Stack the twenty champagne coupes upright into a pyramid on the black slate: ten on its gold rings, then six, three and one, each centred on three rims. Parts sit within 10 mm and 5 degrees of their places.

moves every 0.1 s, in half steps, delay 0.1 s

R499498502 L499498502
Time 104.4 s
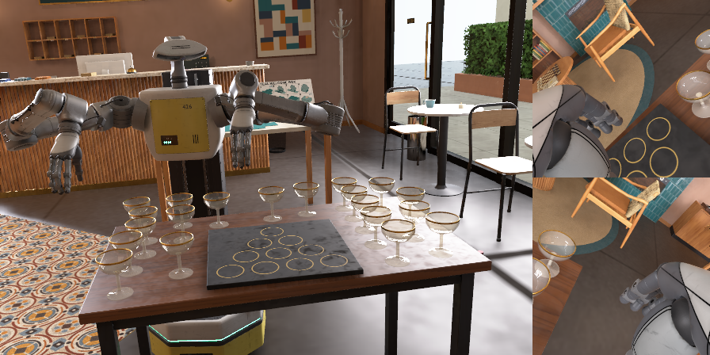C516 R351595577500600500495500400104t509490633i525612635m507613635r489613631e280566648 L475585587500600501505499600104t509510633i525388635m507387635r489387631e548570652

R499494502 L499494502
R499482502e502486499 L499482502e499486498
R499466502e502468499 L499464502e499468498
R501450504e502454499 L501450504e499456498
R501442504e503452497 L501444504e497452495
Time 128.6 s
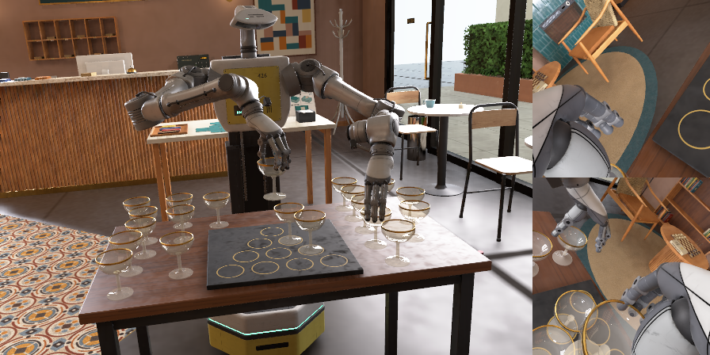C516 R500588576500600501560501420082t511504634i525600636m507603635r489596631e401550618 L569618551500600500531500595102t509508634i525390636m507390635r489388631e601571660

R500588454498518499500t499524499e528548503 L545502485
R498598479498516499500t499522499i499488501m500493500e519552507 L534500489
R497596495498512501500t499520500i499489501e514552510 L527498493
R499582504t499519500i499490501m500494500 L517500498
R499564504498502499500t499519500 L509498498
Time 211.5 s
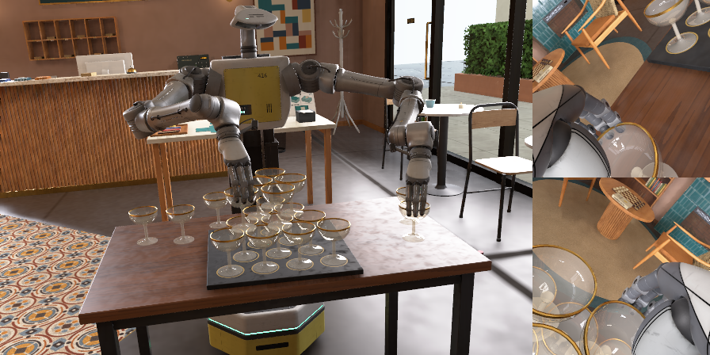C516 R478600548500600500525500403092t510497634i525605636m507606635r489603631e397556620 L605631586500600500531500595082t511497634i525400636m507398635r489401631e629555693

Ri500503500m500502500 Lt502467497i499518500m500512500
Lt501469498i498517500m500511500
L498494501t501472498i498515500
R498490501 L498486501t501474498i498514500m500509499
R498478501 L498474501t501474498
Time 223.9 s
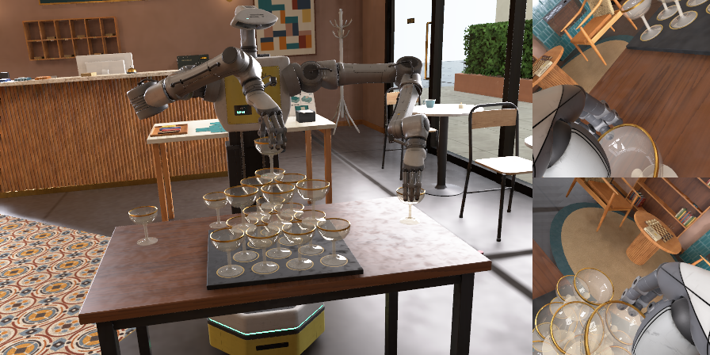C516 R499572578500600500545500411086t510500634i525601636m507603635r488600631e403541617 L612631620500600500531500595088t510499634i524391636m506398635r489399632e637539721

Rt499492500i500509500m500508500r500511500 Lt502459495i499522502m500514499
Rm500504500r500507500 Lt502462494i499520501m500516499r500502500
Ri499502500 Lt502462494m500518499r500507500
Lt501462494
R498494501 L498492501t501462495m500517499r500507500
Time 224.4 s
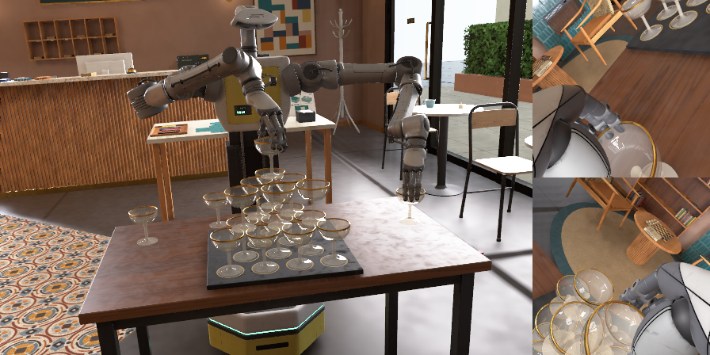C516 R499572578500600500545500411103t509492633i525611635m507611635r488611631e403541617 L612631620500600500531500595079t511494634i525399637m506398635r489400631e637539721

R498488501 L498484501t501463495i498515501m500516499
R497474503 L498470501t501465495i498514501m500515499
R495456503 L494452500t501465496
R491438504e505476497 L485434494t501466496
R479424507 L467422483t500468496i499513501m500514499e497468487
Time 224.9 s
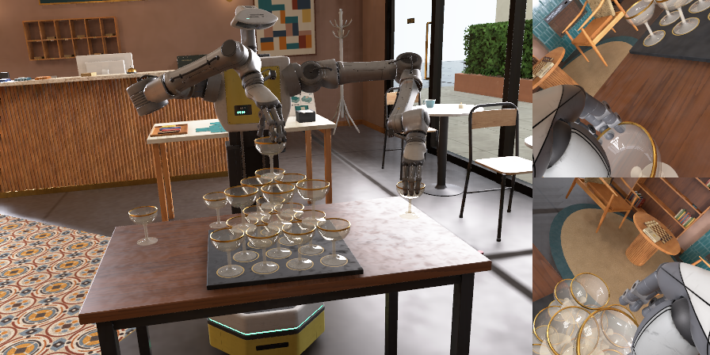C516 R499566578500600500545500411103t509492633i524610636m507611635r488611631e403538616 L611624620500600500531500595080t511495634i525399637m506398635r489401631e637535721

R459432514500502500500 L449420474t500468497i499512501r500505500
R430458522500504500500 L431426463t500469497
R410494527500504500500 L420436458t500471497i498510501m500513499r501504500
R403524528500504500500 L413440454t500471497r501503500
R408546527502506501500 L416442452t499472498
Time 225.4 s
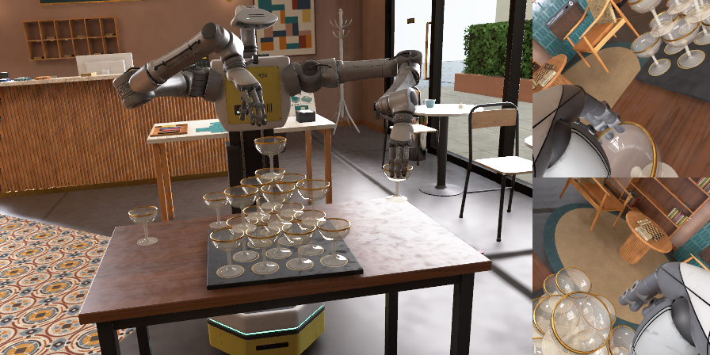C516 R484556583500600499543499410103t509492633i524610636m507611635r488611631e393532619 L596606611500600500531500595080t511495634i525399637m506398635r489401631e636532716

R412556526502506501500e423538539 L416444452t499473498i499509501m500512500
R414560526502506501500e421540545 L416444452t499475498i499508501m500511500
R414560526502506501500e420534551 L416444452t499475499
R414560526502508501500e428528553 L415444454498500499500t499475499
R414558526500508500500 L415444454t498475499
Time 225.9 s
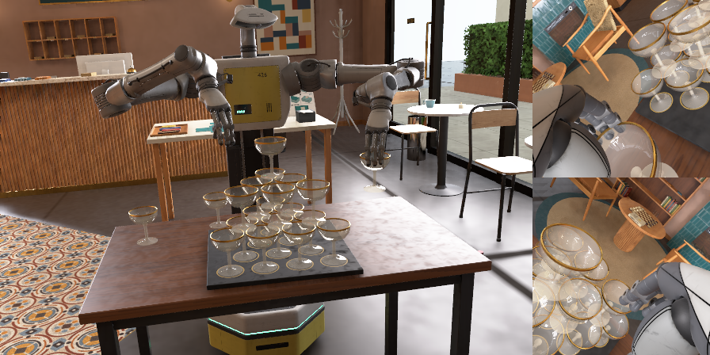C516 R461571589501600500538499408103t509492633i524610636m507611635r488611631e370540631 L575592598500600500531500595080t511495634i525399637m506398635r489401631e633538698

R414558526500508500500 L416444452t499469497i499512501m500513499r501504500
R414558526502506501500 L416444452t500463495i498515501m500515499r501505500e454498409
R416560527502506501500 L415444454t500461494i498517501m500516499
R414558526500508500500 L415444454t500462495i498516501
R416558527500508500500 L417446455t499464495i498515501m500515499
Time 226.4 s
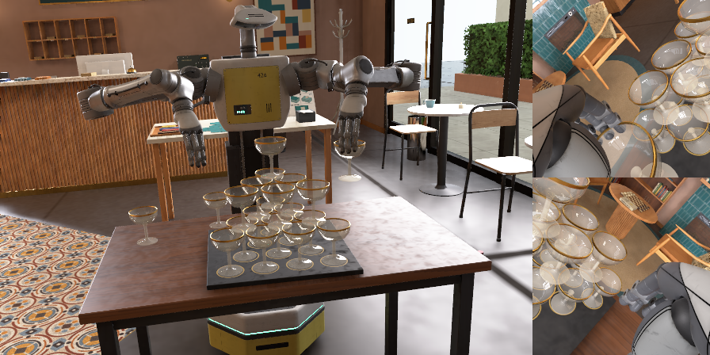C516 R439586595501600500532500405103t509492633i524610636m507611635r488611631e351544648 L553578584500600500531500595079t511494634i525399637m506398635r489401631e623539676

R417558525502508501500 L417444455t499466496i498513501
R417558525502506501500 L417444455t499468496m500514499
R417558525500506500500 L416444452t498469496i498512501
R416558527499506502500 L418444453t498470497i499511501m500513499r501504500
R418558527500506500500 L417444455t498472498i499509501
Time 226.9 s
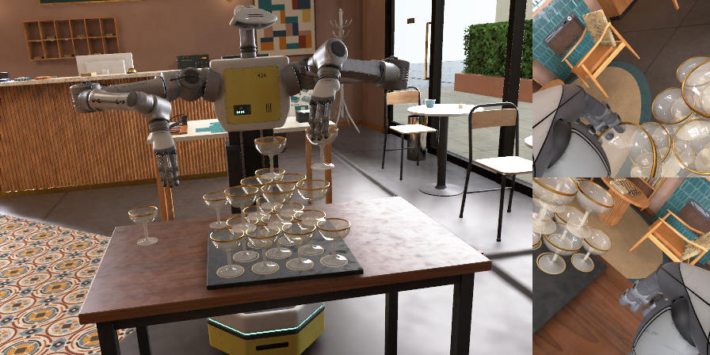C516 R417602600500600500526500403103t509492633i524610636m507611635r488611631e337541669 L531564571500600500531499595080t511495634i525399637m506398635r489401631e606535655

R418556526500506500500 L419454455t497475498i499508501m500511500r501503500
R423554525500506500500 L421472456t497477499i498507501e420480449
R432548523 L436498462t497477499i498506501e432490461
R443538518500504500500 L463526477t497477499
R459528514 L488542492t497471497i499510501m500512499r501504500
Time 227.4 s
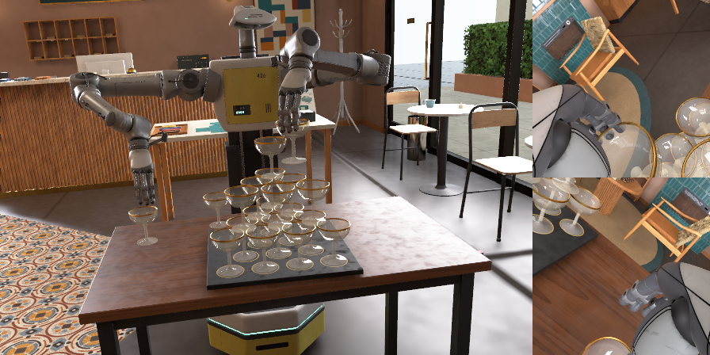C516 R397617606500600500522500402103t509492633i524610636m507611635r488611631e331533684 L512558559501600501531499595081t511495634i525399637m506398635r489401631e586529641

R474516512 L502534501t498466496i499513501m500514499
R487508509 L503522503t498465496i499514501r501505500
R495502505 Lt498466496i498513501
Lt497468496i498512501
L501498502t497469497i498511501r501504500
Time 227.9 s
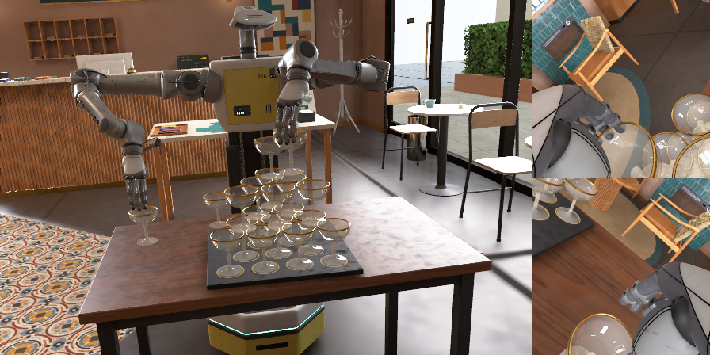C516 R391620608500600500521500402103t509492633i524610636m507611635r488611631e330531688 L511564559500600500531500595080t511495634i525400637m506398635r489401631e585534640

Lt497470497i498510501m500513500
Lt497472498i498509501m500512500
Lt496473498i498508501
R504498501 L505498504t496474498
R506496502 L509498505t496472497i499509501
R506496502 Lt496471497i499510501
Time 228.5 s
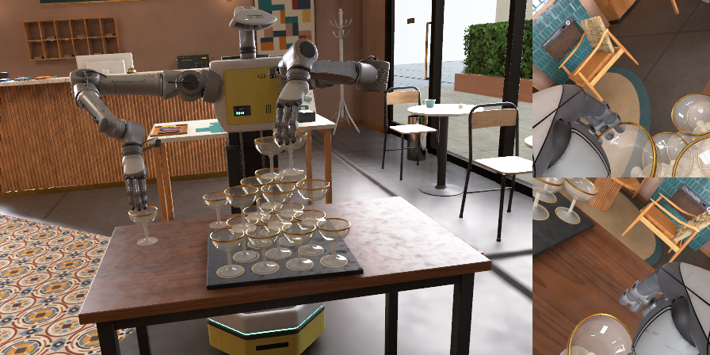C516 R391620607500600500521500402103t509492633i524610636m507611635r488611631e330531688 L511565559500600500531500595080t511495634i525399637m506398635r489401631e585534640

Lt496471497m501513499
R503498503 Lt496472497
Lt496473497m500512499
R501500502 L501500502t496474498i498508501
R501510502 L503506505t496475498m500511500
R501524502 L503514505498500501500t495477499i498506501r501503501
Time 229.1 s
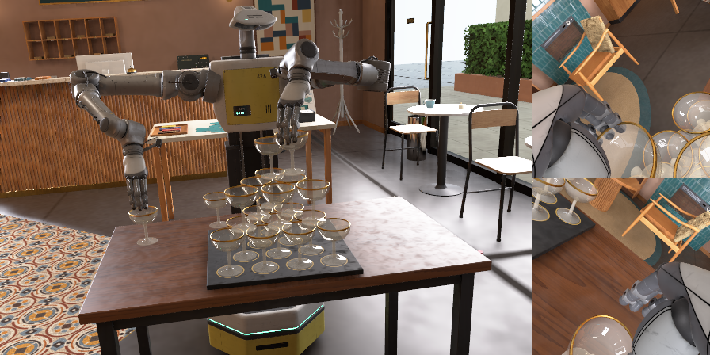C516 R392620607500600500521500402103t509492633i524610636m507611635r488611631e330531687 L512565559500600500531500595080t511495634i525399637m507398635r489401631e586534640

R501536502 L501524502t495478499m500510500
R499540502 L501528502t495479499i498505501r501504500
R501534502 L501524502t495477499i499507501r501503500
R501524504 L501516502t496470497i499511501m500513499r501504500
L501506502t496467496i499513501r501505500
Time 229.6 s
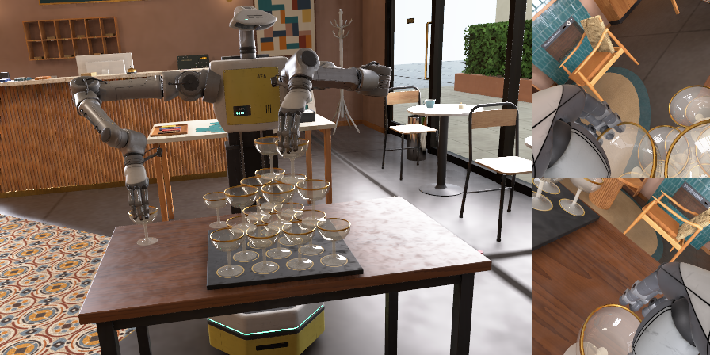C516 R392629607500600500521500402103t509492633i524610636m507611635r488611631e330538686 L512571559500600499531501595081t511495634i525398637m507398635r489401632e587539641

Lt496465496i498513501m500514499
Lt497465495i498514500m500516499
R502498501 Lt496466495i498513500m500515499
Lt496468496i498512500
Lt496472497i498509501m500513499
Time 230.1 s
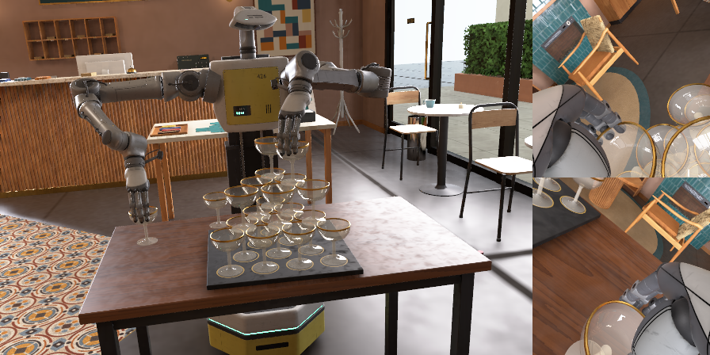C516 R392631607500600500521500402103t509492633i524610636m507611635r488611631e330539686 L512572559500600499531501595079t511495634i525400636m507399635r489401632e587539641

L501498504t495479499i498505501m500509500r501503500
R499498502 Lt494485499i499501500m501507500r501502500
L501498502t494489499i499500500m501506500
Lt494490500i499500500m500507500
Lt494488500i499501500m500509500
